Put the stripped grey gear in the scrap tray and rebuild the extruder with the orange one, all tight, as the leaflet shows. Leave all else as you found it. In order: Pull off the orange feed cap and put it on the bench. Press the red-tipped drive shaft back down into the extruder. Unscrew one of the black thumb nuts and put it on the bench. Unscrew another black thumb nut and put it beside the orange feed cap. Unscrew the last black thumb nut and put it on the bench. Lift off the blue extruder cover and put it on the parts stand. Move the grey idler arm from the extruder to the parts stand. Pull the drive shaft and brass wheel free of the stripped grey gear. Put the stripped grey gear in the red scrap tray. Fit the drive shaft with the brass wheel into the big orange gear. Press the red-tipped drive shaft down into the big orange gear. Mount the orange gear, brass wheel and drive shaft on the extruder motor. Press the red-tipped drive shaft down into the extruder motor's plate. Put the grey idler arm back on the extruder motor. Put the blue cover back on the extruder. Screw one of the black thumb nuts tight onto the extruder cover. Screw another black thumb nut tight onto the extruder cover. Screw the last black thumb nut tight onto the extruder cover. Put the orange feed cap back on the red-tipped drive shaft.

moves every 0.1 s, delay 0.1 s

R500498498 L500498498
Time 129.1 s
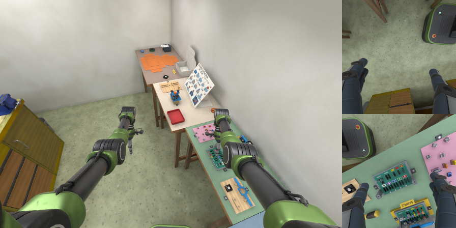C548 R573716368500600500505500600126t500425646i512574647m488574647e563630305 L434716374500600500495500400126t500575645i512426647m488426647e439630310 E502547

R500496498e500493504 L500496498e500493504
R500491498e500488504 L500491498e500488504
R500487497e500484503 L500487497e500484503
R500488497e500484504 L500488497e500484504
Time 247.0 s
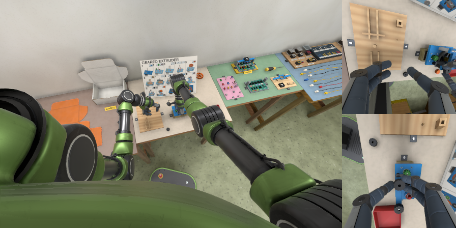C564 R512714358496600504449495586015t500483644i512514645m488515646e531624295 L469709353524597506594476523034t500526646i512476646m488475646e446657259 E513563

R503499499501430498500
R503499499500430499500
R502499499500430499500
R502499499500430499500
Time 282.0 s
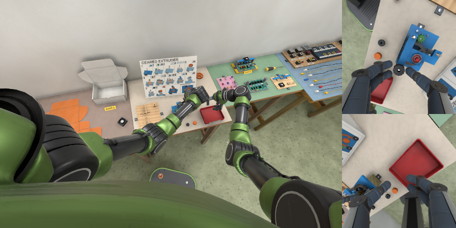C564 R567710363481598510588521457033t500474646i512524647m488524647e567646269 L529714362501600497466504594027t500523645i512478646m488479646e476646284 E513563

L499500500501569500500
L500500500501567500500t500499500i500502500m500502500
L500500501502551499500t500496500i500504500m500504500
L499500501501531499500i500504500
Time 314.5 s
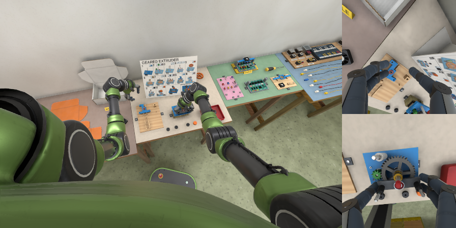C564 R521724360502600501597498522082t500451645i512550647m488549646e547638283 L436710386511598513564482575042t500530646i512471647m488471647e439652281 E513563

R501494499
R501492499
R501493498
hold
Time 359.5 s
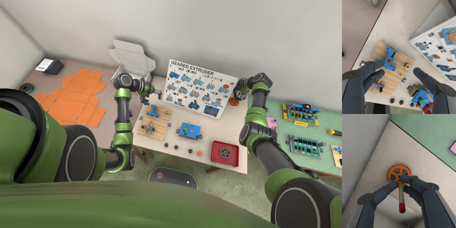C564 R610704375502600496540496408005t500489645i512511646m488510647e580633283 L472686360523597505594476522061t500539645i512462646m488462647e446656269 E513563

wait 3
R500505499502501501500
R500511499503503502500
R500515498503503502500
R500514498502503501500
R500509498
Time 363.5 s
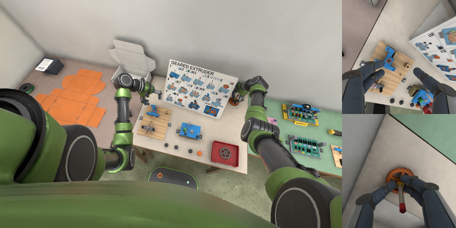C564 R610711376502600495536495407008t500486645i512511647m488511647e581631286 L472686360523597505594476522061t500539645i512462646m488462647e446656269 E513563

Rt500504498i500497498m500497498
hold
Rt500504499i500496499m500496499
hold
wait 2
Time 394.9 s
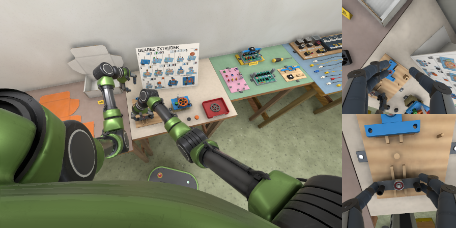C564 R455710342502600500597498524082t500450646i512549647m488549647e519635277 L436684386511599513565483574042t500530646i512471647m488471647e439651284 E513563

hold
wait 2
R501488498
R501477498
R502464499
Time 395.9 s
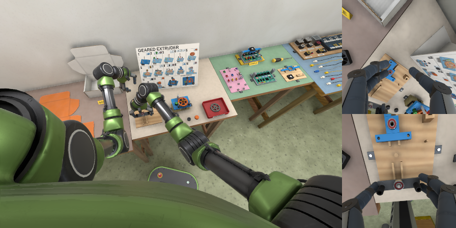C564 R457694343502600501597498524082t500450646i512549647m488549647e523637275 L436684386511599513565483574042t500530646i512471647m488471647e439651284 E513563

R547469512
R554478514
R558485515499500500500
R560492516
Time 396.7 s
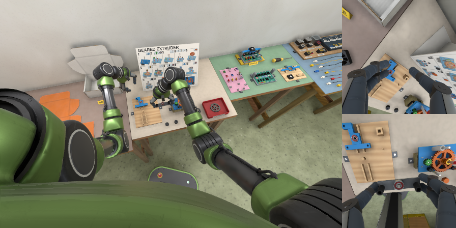C564 R492683352501600500597499524082t500450646i512549647m488549647e538641276 L436684386511599513565483574042t500530646i512471647m488471647e439651284 E513563

R562499516
R557501515
R550503513
R537508509
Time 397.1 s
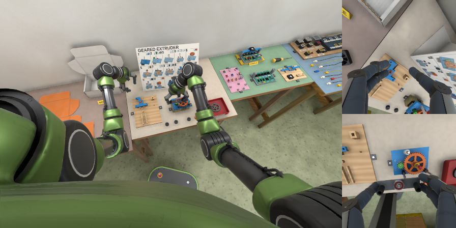C564 R511683358501600499597499523082t500450646i512549647m488549647e545641279 L435684386511599513565483574042t500530646i512471647m488471647e439651284 E513563

R524511505
R513510502
hold
R502502499
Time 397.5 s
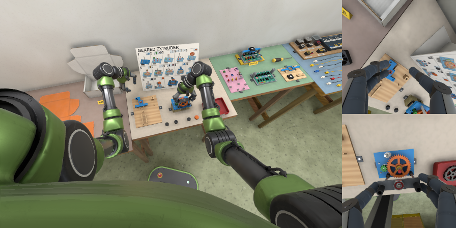C564 R519686360502600499597499523082t500450646i512549647m488549647e547641279 L435684386511599513565483574042t500530646i512471647m488471647e438651284 E513563

hold
hold
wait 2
R500500499501500500500
R500502498
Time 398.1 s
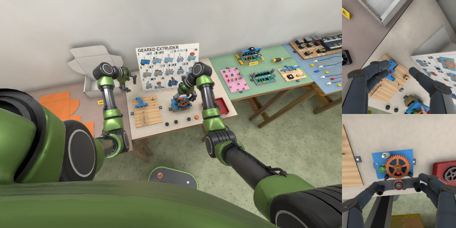C564 R519687360502600499597498523082t500450646i512549647m488549647e547641279 L435684386511599513565483574042t500530646i512471647m488471647e439651284 E513563

R500503498
R500503498
R500503499
hold
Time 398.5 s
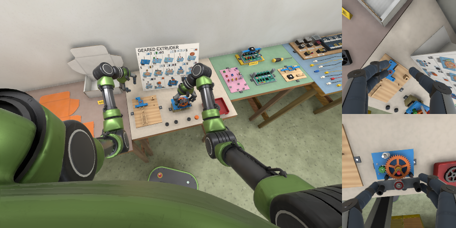C564 R519688360502600500597498523082t500450646i512549647m488549647e547641279 L435684386511599513565483574042t500530646i512471647m488471647e439651284 E513563

R501501499
R501500499
hold
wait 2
R501501499 L508499491500506502500
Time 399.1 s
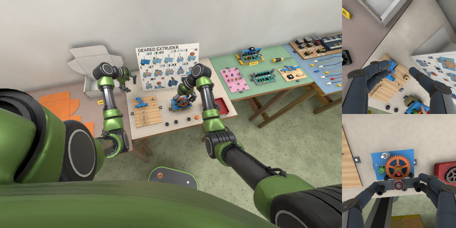C564 R519689360502600500597498523082t500450646i512549647m488549647e547641279 L435684386511599513565483574042t500530646i512471647m488471647e439651284 E513563

R501503499 L516499483499513504500
R501506499 L522501476498519506500
R501508499 L525504474497521507500
R501512499 L523510476496522507500
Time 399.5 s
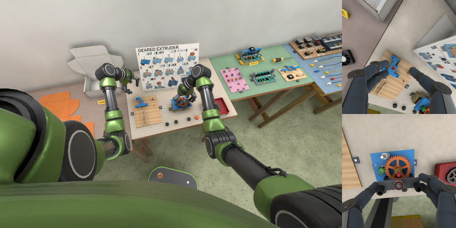C564 R519691360502600500597498523082t500450646i512549647m488549647e547641279 L441685380508599510578488562042t500530646i512471647m488471647e440652281 E513563

R501514499 L522517478496522507500
R500514499 L516524483495522507500
R500513499 L512529488495522506500
R500511498 L507531493495521506500
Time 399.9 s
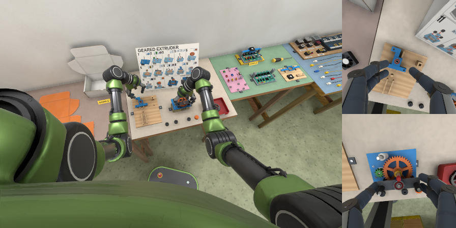C564 R519695360502600500597498523082t500450646i512549647m488549647e547641279 L446691374502600504590497544042t500530646i512471647m488471647e442653280 E513563

R501509498t500508500i500493500m500493500 L504530496495520505500
R501506499t500503500i500498500m500498500 L502522498497514503500
Rt500499500i500501500m500501500
Rt500498500i500502500m500502500
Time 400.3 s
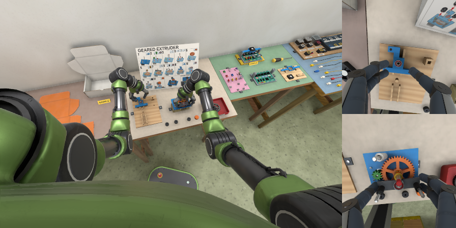C564 R519698360502600500597498523083t500449646i512550646m488550646e547641278 L447700373497600499597503525042t500530646i512471647m488471647e443652283 E513563

Rt500497500i500503500m500503500
Rt500496500i500504500m500504500
Rt500493500i500507500m500507500
hold
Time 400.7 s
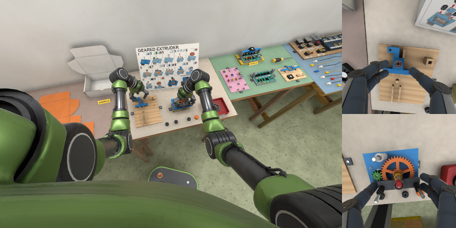C564 R519698360502600500597498523093t500444646i512554647m488554647e547641278 L447701373497600499597503523042t500530646i512471647m488471647e443652284 E513563

hold
Rt500499500
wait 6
R501488498 L500508498
R501477498 L500516498
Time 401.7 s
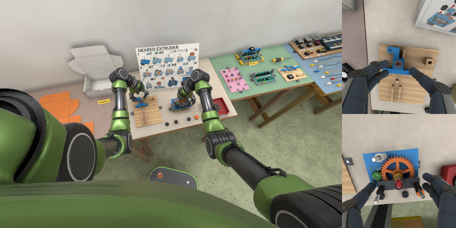C564 R519698360502600500597498523100t500441646i512558647m488558647e547641278 L447701373497600499597503524042t500530646i512471647m488471647e443652284 E513563

R501464499 L500522497
R503459501 L500521498500500501500
R512466507 L500519498
R522479514500500501500 L501516499t500495500i500505500m500505500
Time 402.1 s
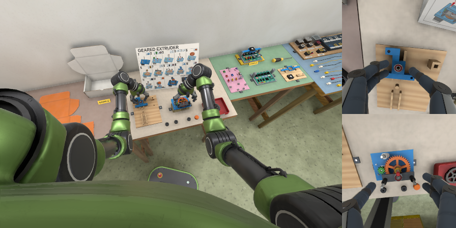C564 R520686361502600500597498523100t500441646i512558647m488558647e547641280 L447708373497600499597503524042t500530646i512471647m488471647e443652283 E513563

R530491518 L501510499t500492500i500508500m500508500
R532498520500500501500 L501505499t500495499i500504499m500504499
R528502516500500501500 Lt500497500i500503500m500503500
R520505511 Lt500495500i500505500m500506500
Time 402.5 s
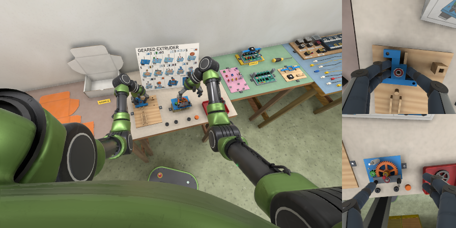C564 R530684367501600500597499523100t500441646i512558647m488558647e551637285 L447711373496600499597504524031t500524645i512476646m488476647e443652283 E513563

R511507505 Lm500501500
R505506502 Lt500498499i500502499m500502499
L501496499t500493497i500506498m500506498
R500502499 L501493499t500488495i500510496m500511496
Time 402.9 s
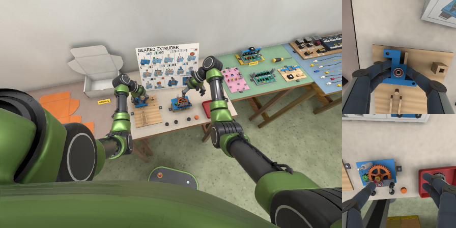C564 R532686369500600500597500523100t500441646i512558647m488558647e552636286 L447711373496600499597504524028t500522646i512477647m488477647e443652283 E513563

R500501497 L501491499t500486494i500511496m500512496
L501490499t500486495i500512496m500513496
L500493499
R500500498
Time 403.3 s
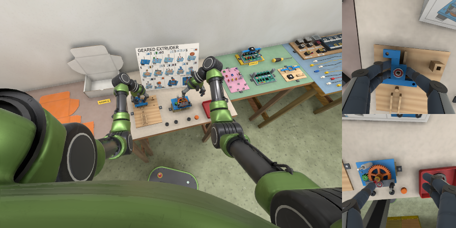C564 R532686369500600500597500523100t500441646i512558647m488558647e552636286 L447709373496600499597504524026t500521644i512478646m488478646e443652283 E513563

R500499498
R500497499
R501493499
R503490499
R504486499
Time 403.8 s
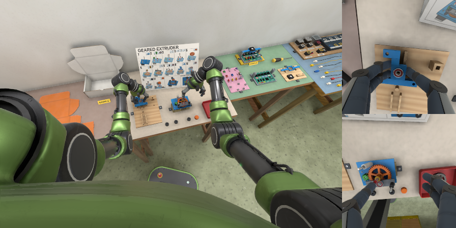C564 R532686368500600500597500523100t500441646i512558647m488558647e552636286 L447708373496600499597504524026t500521644i512478646m488478646e443652283 E513563

R505485500
R504488500
hold
L501499499
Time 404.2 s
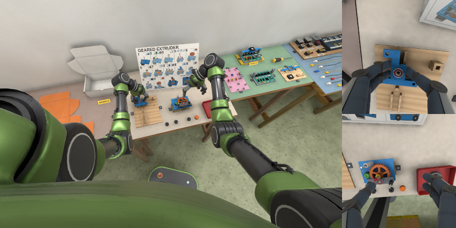C564 R533681369500600500597500523100t500441646i512558647m488558647e553635287 L447708373496600499597504524026t500521644i512478646m488478646e443652283 E513563

hold
hold
R512500504500500501500 L501485499
R525501511500500502500 L501470499
R539504518499502507500 L506454499
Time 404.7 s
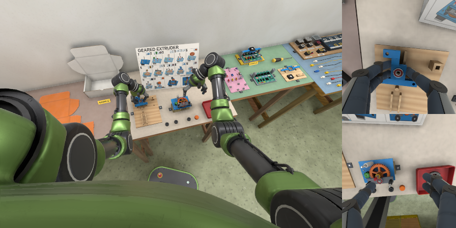C564 R534681369500600500597500523100t500441646i512558647m488558647e553635287 L447708373496600499597504524026t500521644i512478646m488478646e443652283 E513563

R546507522498503513500 L514447498
R546511521497503516500 L529449497
R541512518497503515500 L543456495
R527509511498502510500 L555467493
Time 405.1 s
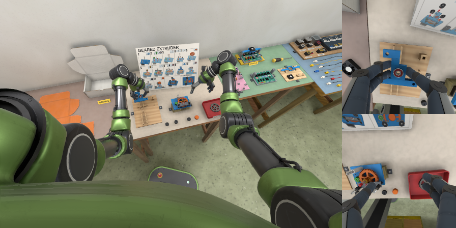C564 R549684377487599497597514520100t500441646i512558647m488558647e564625297 L452690372496600500597504524026t500521644i512478646m488478646e445652284 E513563

R514504504 L562477492
R504500500500501502500 L567487492499500500500
L569493492
L570497493
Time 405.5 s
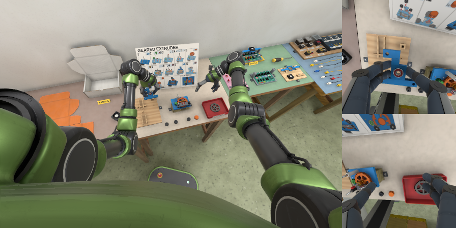C564 R553686379480598496596521519100t500441646i512558647m488558647e567621300 L470683370496600499597504524026t500521644i512478646m488478646e449652284 E513563

L571499493500500500500
R500500498 L571499493
L570499492
L567500493500500500500
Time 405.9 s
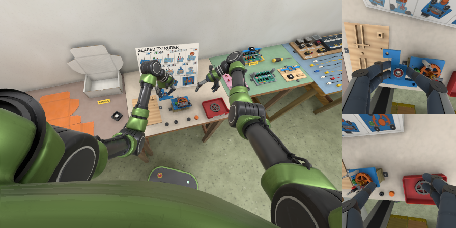C564 R554686379480598496596521518100t500441646i512558647m488558647e567621300 L496683368495600498597505523026t500521644i512478646m488478646e458650285 E513563

L561502493
L548507495500500500500
L533510496
L518510497
